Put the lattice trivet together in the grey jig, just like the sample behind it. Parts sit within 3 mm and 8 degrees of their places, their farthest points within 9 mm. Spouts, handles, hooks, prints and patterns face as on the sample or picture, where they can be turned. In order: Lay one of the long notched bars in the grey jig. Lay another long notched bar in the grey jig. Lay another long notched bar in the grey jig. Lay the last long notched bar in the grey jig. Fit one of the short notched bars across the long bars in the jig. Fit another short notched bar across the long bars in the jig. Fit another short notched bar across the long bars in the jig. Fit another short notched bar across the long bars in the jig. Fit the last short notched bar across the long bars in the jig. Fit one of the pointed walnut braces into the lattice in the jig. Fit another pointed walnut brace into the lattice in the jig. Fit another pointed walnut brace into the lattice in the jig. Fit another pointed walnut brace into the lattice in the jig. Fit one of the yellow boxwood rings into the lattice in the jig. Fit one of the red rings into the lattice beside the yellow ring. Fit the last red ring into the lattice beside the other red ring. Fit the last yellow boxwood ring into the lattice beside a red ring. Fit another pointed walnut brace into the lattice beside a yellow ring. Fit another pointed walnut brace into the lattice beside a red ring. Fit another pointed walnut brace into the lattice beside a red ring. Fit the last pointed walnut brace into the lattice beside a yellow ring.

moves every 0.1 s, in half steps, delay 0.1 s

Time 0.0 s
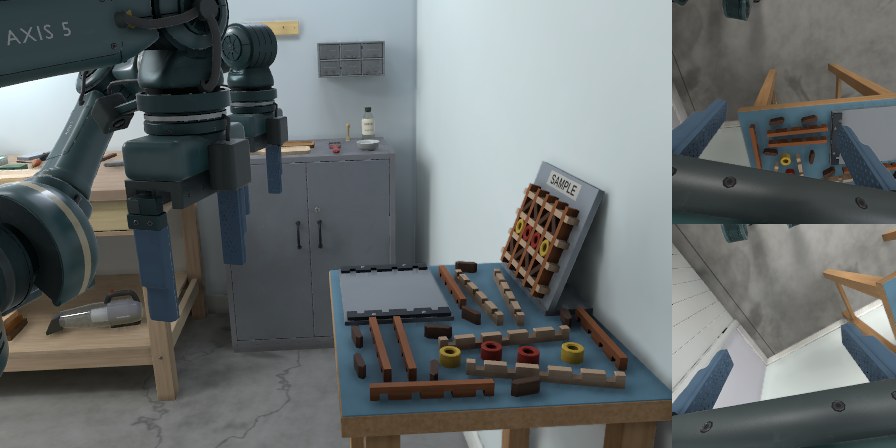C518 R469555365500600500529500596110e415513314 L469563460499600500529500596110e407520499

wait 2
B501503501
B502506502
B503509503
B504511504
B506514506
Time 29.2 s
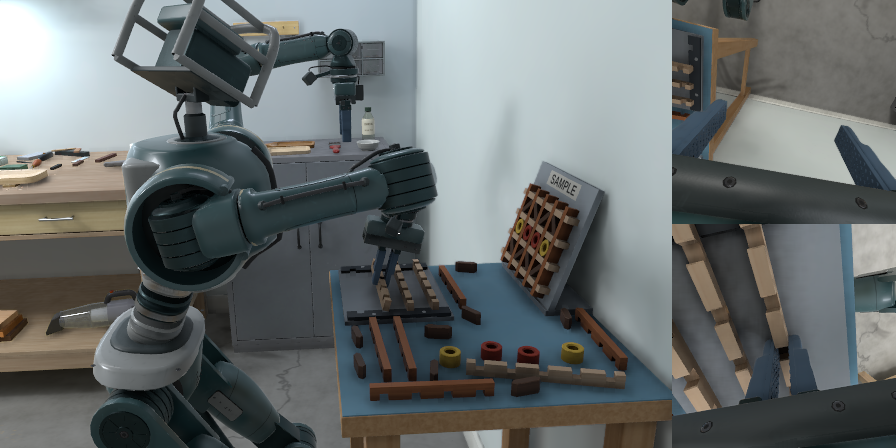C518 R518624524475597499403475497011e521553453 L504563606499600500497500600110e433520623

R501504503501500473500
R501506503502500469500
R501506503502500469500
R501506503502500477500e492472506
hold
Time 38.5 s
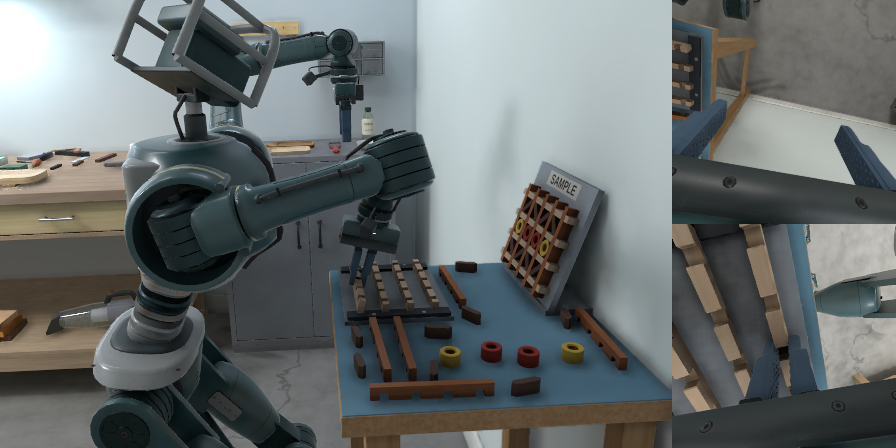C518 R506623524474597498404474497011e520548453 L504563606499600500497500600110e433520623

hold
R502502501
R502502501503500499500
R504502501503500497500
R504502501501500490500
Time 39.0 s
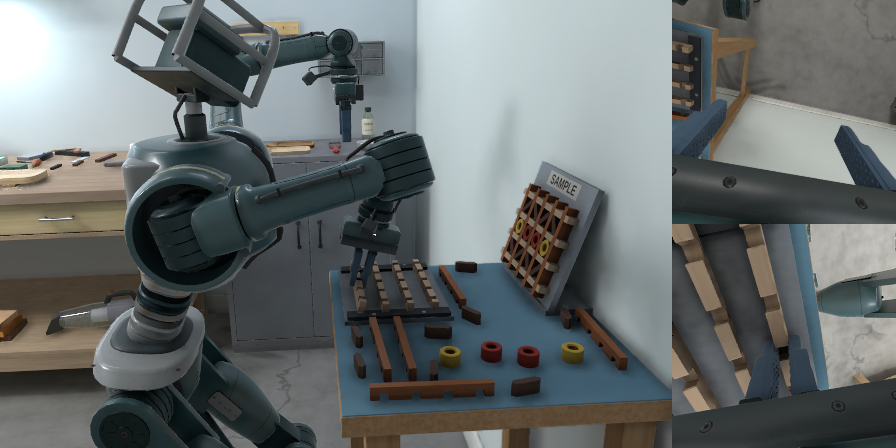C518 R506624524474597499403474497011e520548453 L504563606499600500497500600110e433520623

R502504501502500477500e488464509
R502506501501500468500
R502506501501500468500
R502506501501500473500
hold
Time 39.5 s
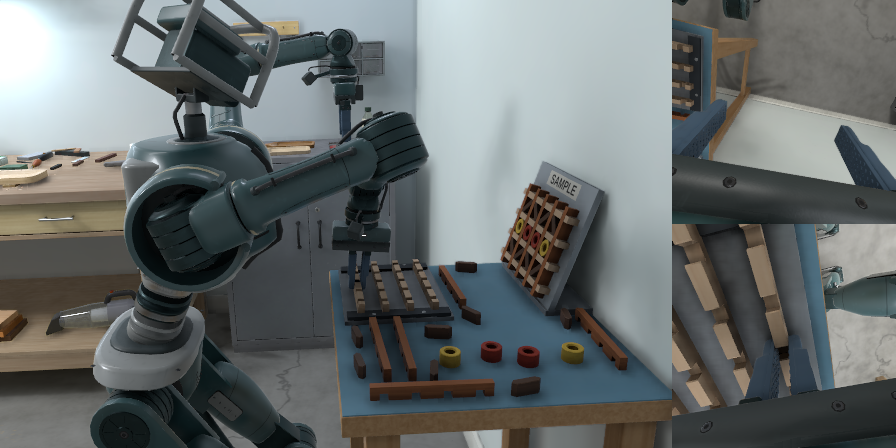C518 R506625524495600500400495497011e517540456 L504563606499600500497500600110e433520623

R502502501500500494500
hold
hold
R500500500
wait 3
R500500500500500500510
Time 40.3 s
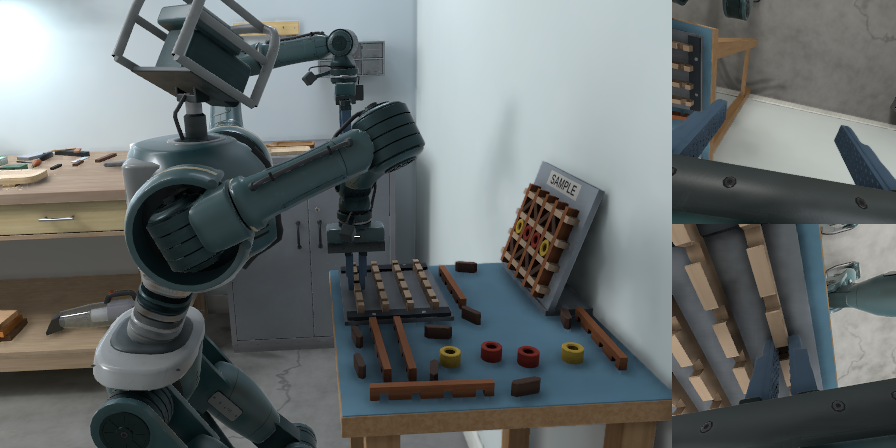C518 R506625524500600500400500497011e516539457 L504563606499600500497500600110e433520623

hold
hold
hold
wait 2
R500474500
R506446500
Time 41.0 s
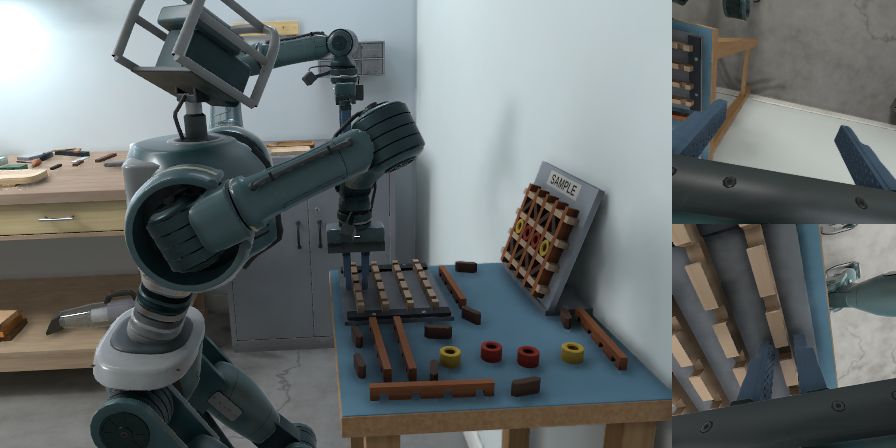C518 R506624524500600500400500497021e516538456 L504563606499600500497500600110e433520623

R535430498
R564436493500498500500
R595456489e500500475
R610478488e505512485
R615494486500498500500e511524493
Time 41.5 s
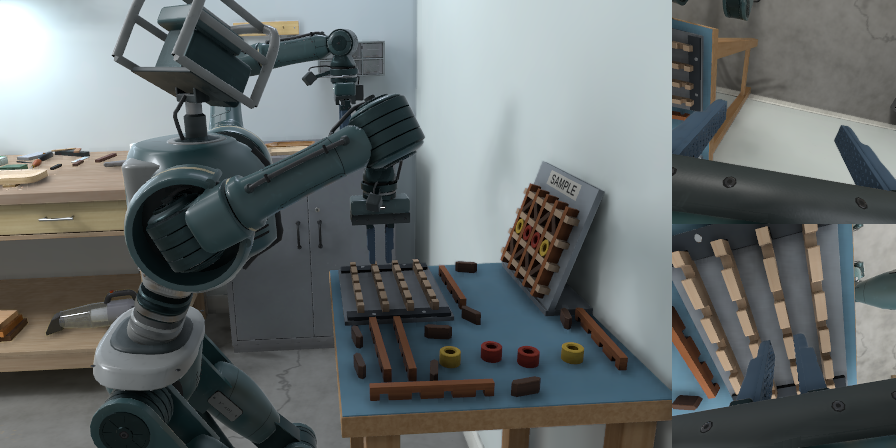C518 R524610522500600500400500496021e516536450 L504563606499600500497500600110e433520623

R615500486e513530498
R615508486e514534509
R608518488e514538520
R584536491e512540519
R553548493e511536517
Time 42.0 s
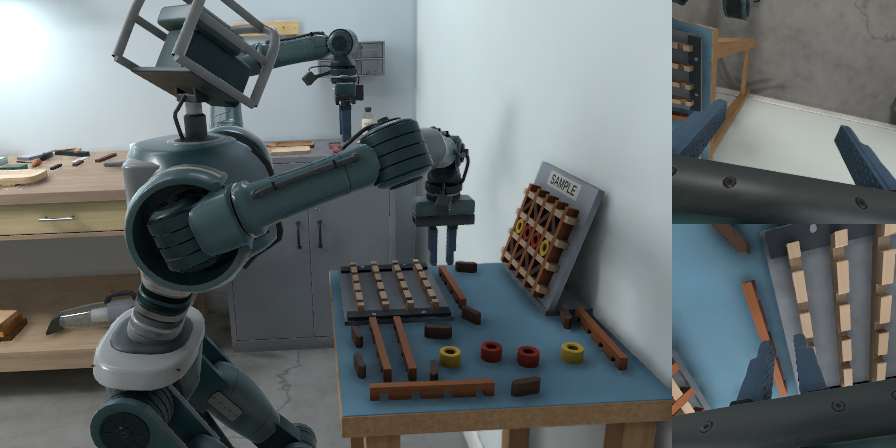C518 R552614519499600500400499495021e519546453 L504563606499600500497500600110e433520623

R524542498501498498500
R508526501
hold
R499504502
hold
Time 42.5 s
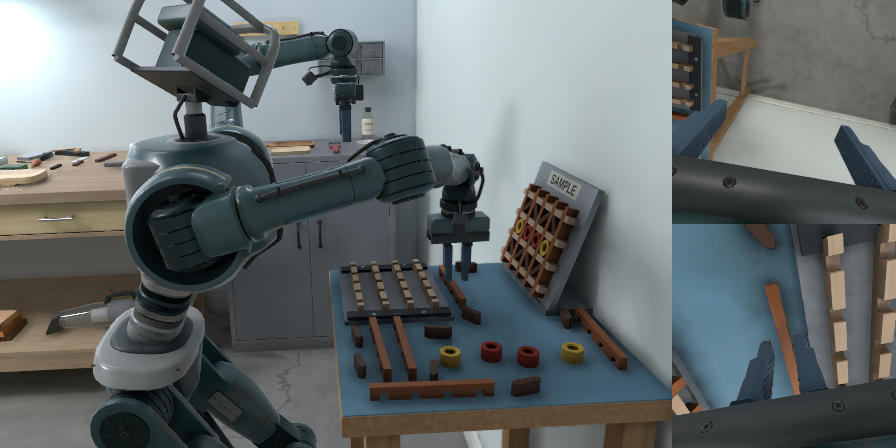C518 R555620519500600500400500494021e520550454 L504563606499600500497500600110e433520623

hold
R497504514
R498510529
R497520537
R498526535497500501500
R498526523
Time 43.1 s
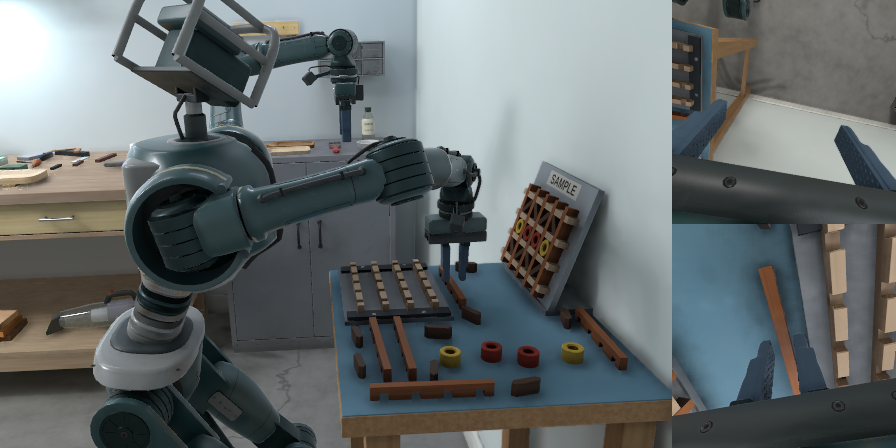C518 R555623524500600500400500494021e520553460 L504563606499600500497500600110e433520623

R499522510500500500500
R501514503
hold
hold
R500500500500500500479
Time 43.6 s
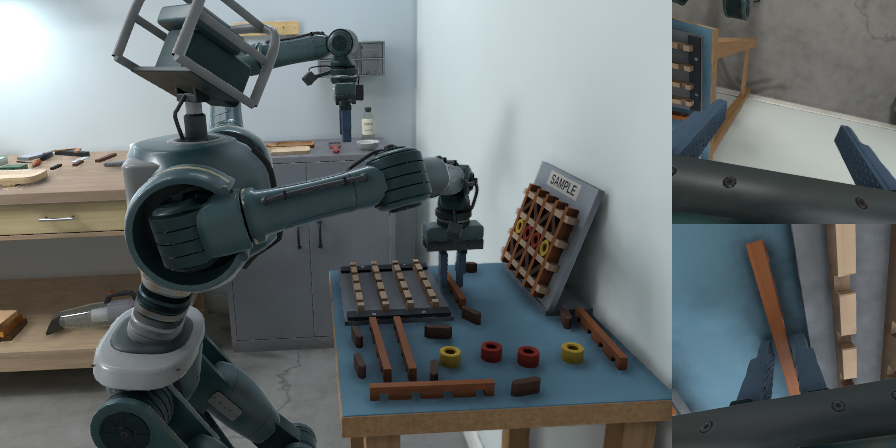C518 R555627526500600500400500494021e520555462 L504563606499600500497500600110e433520623

hold
hold
hold
hold
hold
R500472500
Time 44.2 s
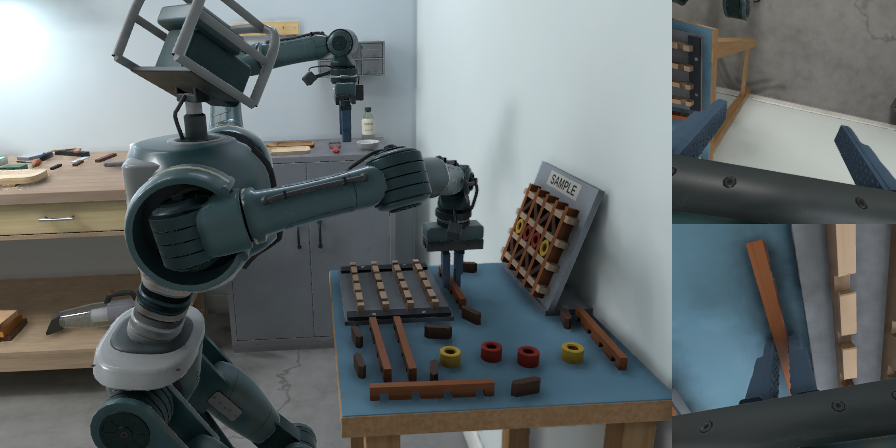C518 R555627526500600500400500494011e520555462 L504563606499600500497500600110e433520623

R498448499500498500500e494468498
R495444502500484500500
R490458505500468500500
R483468511500460500500
R478476515500460500500
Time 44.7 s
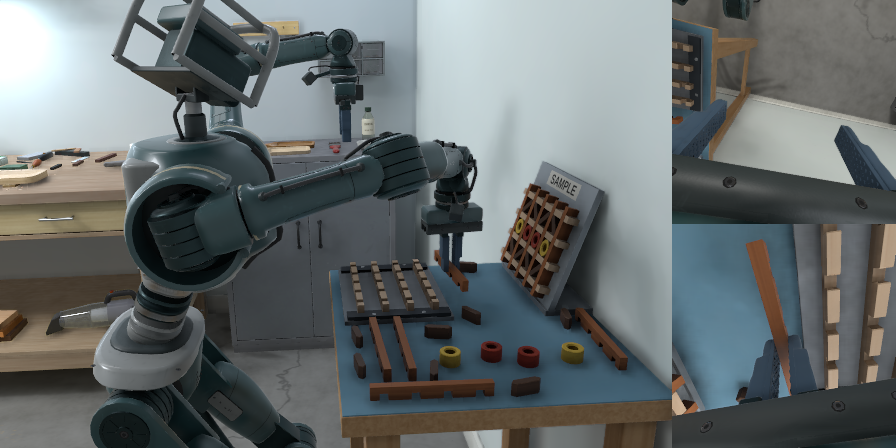C518 R553616527500600500402500480011e519549461 L504563606499600500497500600110e433520623

R472482520500460500500
R469486521500460500500e495490507
R469490521500460500500e495490509
R467494520500460500500e497494509
R467496522500460500500e497496509
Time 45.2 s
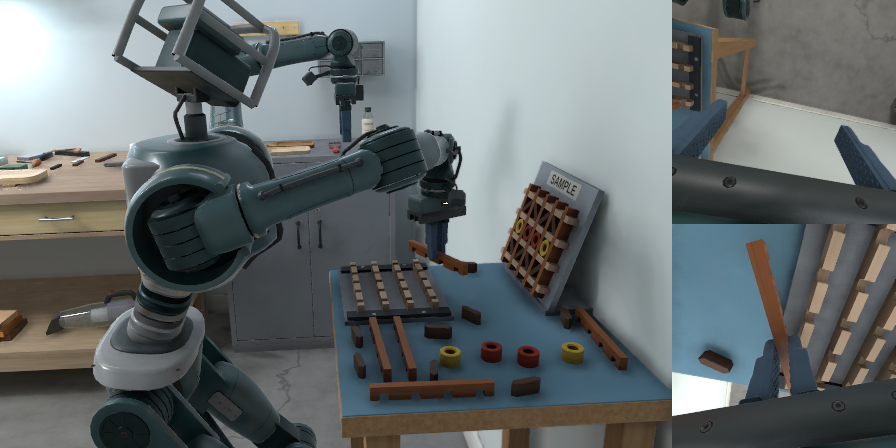C518 R546612532500600500415500447011e518547463 L504563606499600500497500600110e433520623

R467498522500460500500
R467500522500460500500
R467500522500460500500
R467500520500458500500
R467500522499460502500
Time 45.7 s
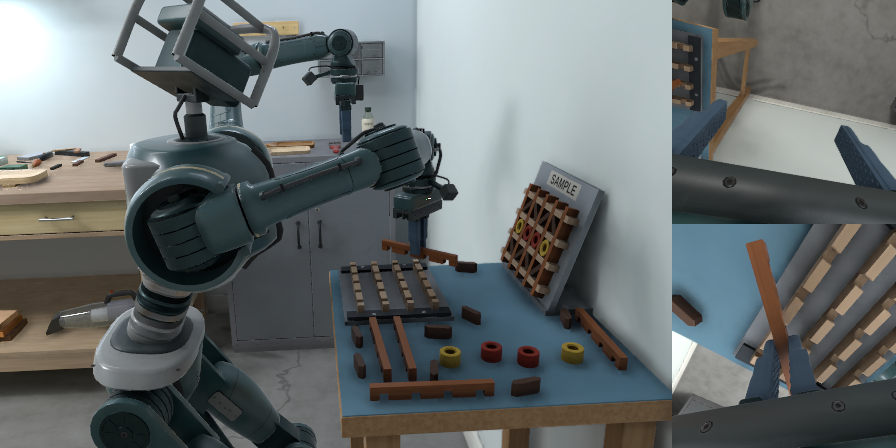C518 R537612538501600500440500420011e518548466 L504563606499600500497500600110e433520623

R469502521499460502500e495500513
R469504521500460500500
R467504522500460500500
R467504522500460500500
R469506521502460501500
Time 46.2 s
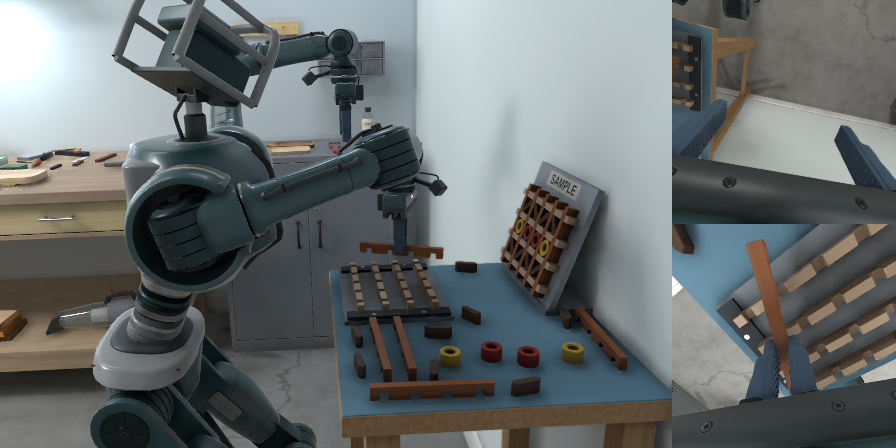C518 R529613544500600500473500404011e517549471 L504563606499600500497500600110e433520623

R470512519502462501500
R476516515500466500500e497506514
R486518510500474500500e498504512
R494516504500486500500
R497516501
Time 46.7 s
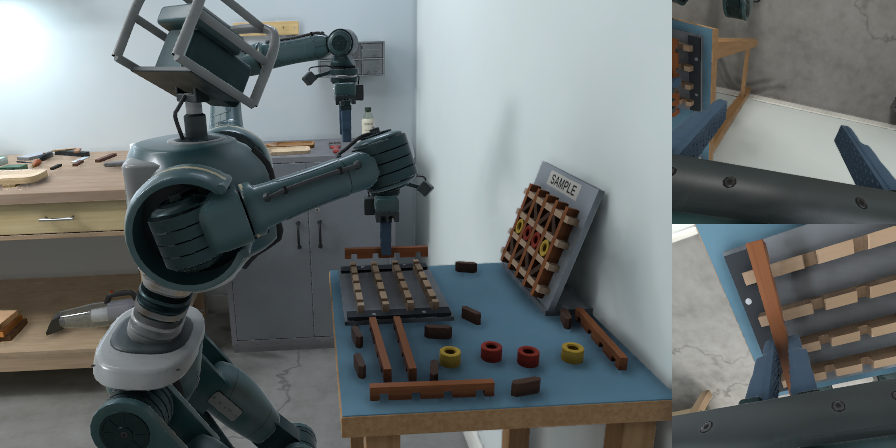C518 R523616547500600500502500400011e517551473 L504563606499600500497500600110e433520623

R500512500
R500508500
hold
hold
hold
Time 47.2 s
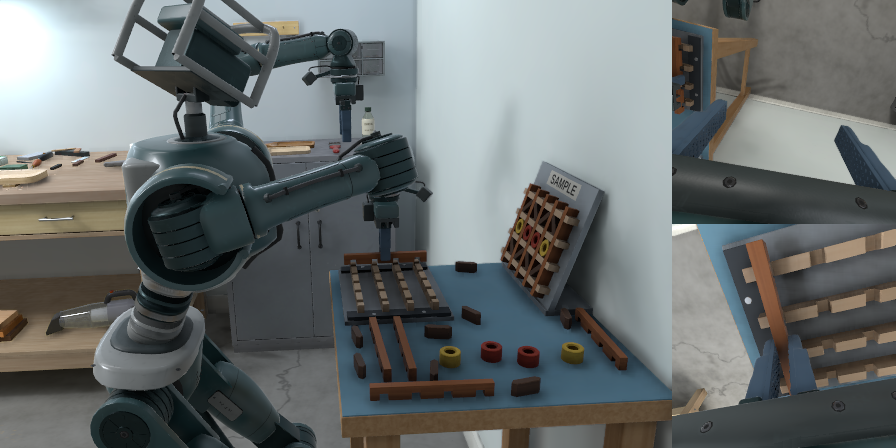C518 R523618547500600500503500400011e517552473 L504563606499600500497500600110e433520623

R500502500
R500506500
R500510500500498500500
R500512500
R500516500
R500520500
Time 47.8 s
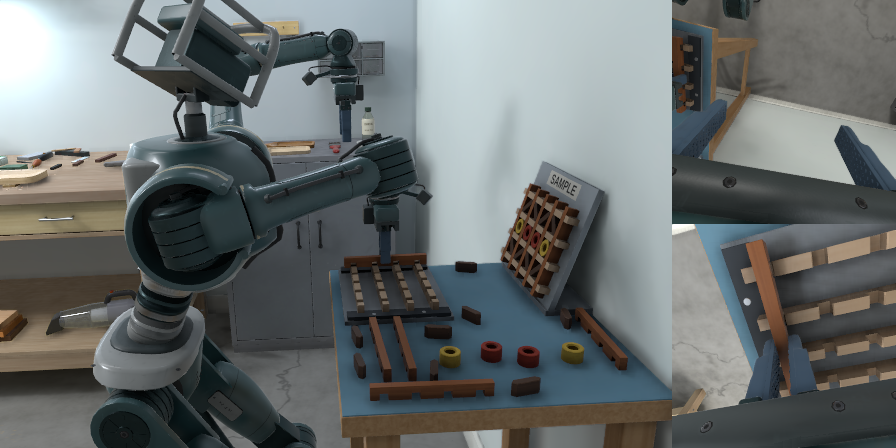C518 R523621547500600500504500400011e517553474 L504562606499600500497500600110e433520623

R501522498
R501520498
R499520497
R501518498497500501500
R501518498
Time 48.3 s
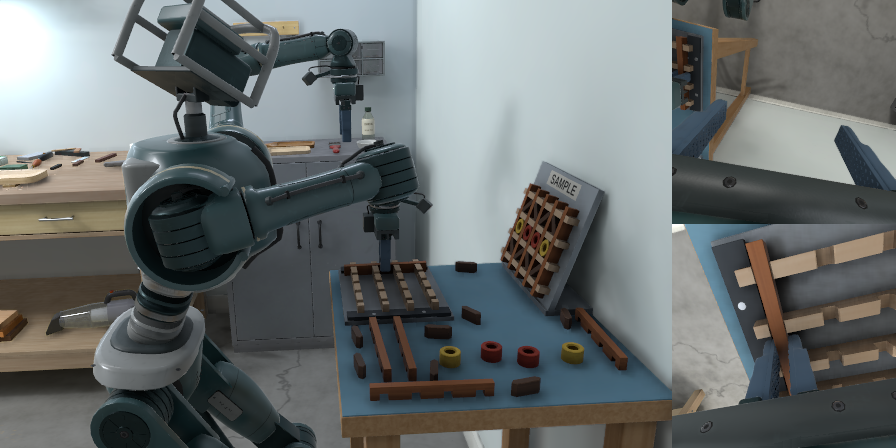C518 R523625547500600500504500400011e517555474 L504562606499600500497500600110e433520623

R499522497
R499526497497500501500
R499530496
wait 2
R499536496
R499542496
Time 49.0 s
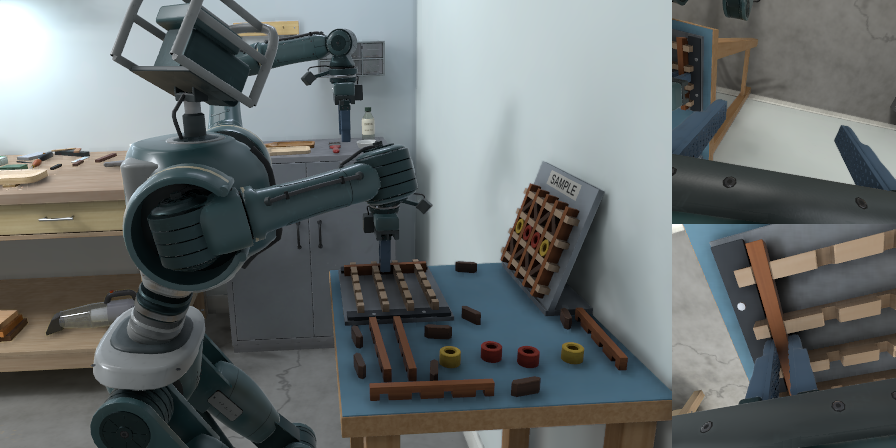C518 R523625547500600500504500400011e517556474 L504562606499600500497500600110e433520623

hold
R499538496
R499518497497500501500
R501502498500500500510e499490497
R500498500e497488501
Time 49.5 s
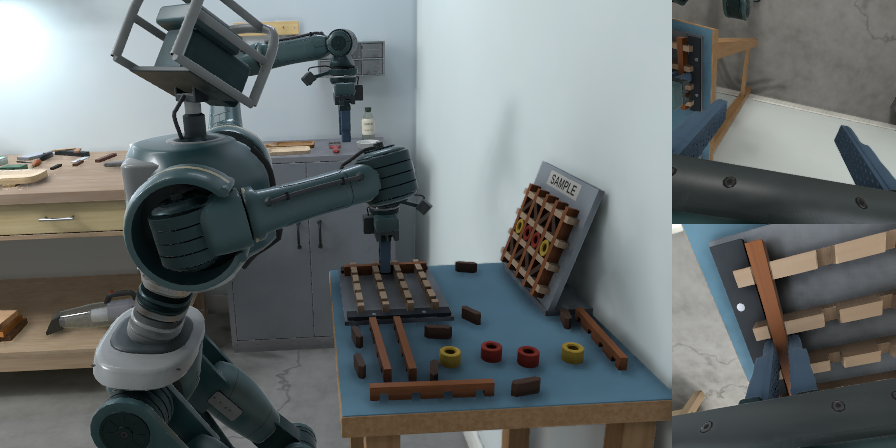C518 R523625547500600500503500400016e518555474 L504563606499600500497500600110e433520623

R499496502500500500500e499496504
hold
R500498500
hold
hold
R500474500
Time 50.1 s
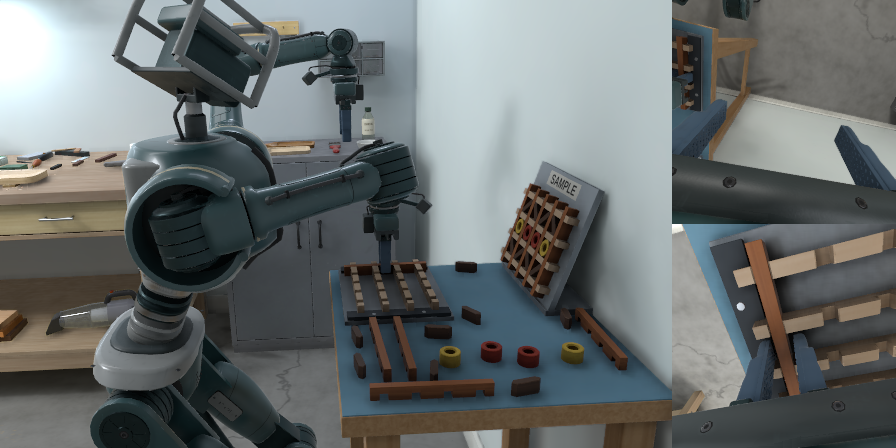C518 R523625547500600500503500400021e517555474 L504562606499600500497500600110e433520623

R499450496500502500500
R499436478500516500500
R496440458500530500500e501454456
R493458436500538500500
R492476421500542500500
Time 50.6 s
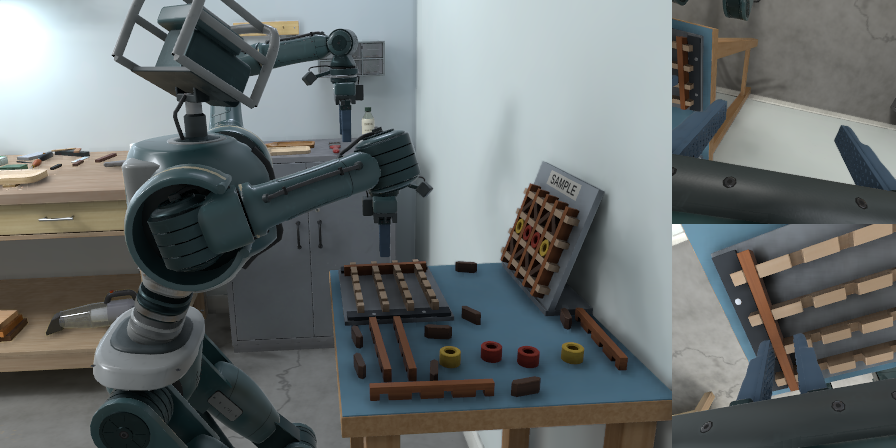C518 R522612541500600500489500401021e518546465 L504563606499600500497500600110e433520623

R492490414500542500500
R493498413500540500500e500478415
R491500412499540502500e495480418
R491500412499540502500e491484416
R493500413500540500500e488488421
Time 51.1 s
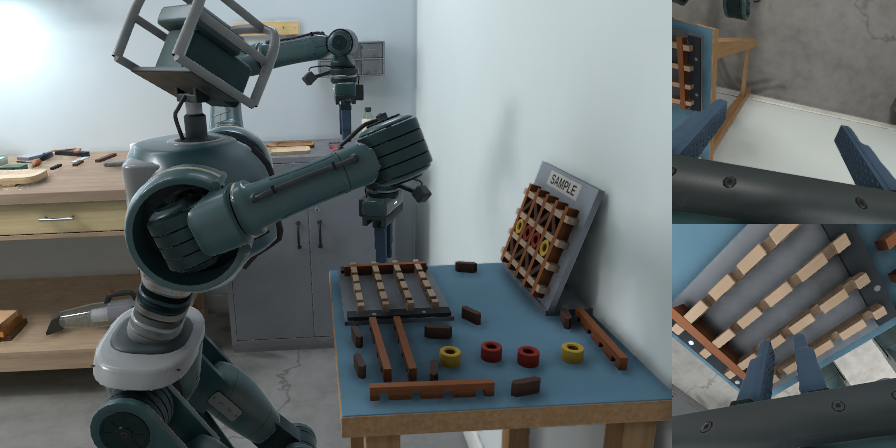C518 R520610519500600501454500411021e517541443 L504563606499600500497500600110e433520623

R493502413498540499500e483488417
R490502414499540502500e478490420
R490500414499540502500
R493500413500540500500
R493500413498540499500
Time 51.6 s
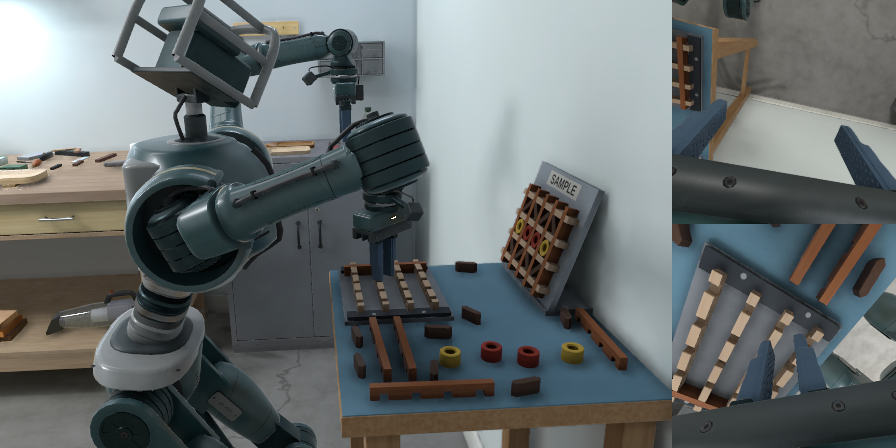C518 R517610496500600501425500434021e511539421 L504563606499600500497500600110e433520623

R491502412497540501500e459500419
R491500412499540502500e452502419
R490502414500538500500e447508422
R492504414498538499500e446514426
R491514416497540501500e445522427
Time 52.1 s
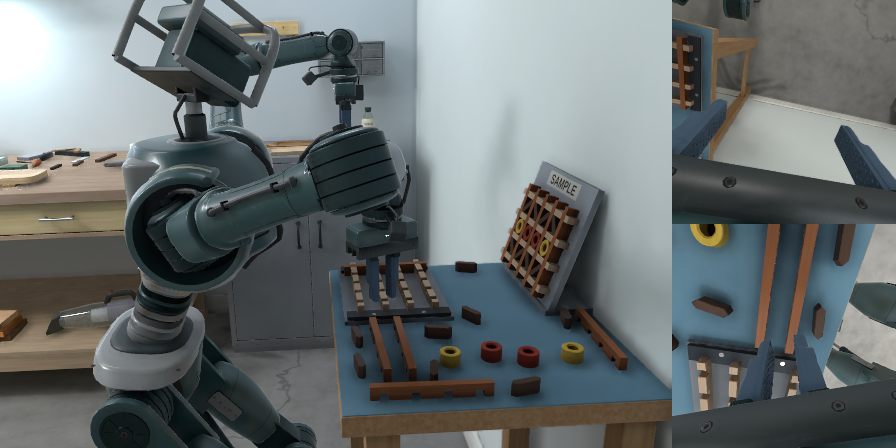C518 R515610474500600501407500464021e498541400 L504563606499600500497500600110e433520623

R494522421499540502500e445528434
R494536440500534500500e459528454
R498540465500526500500
R499534485498514499500
R499524496
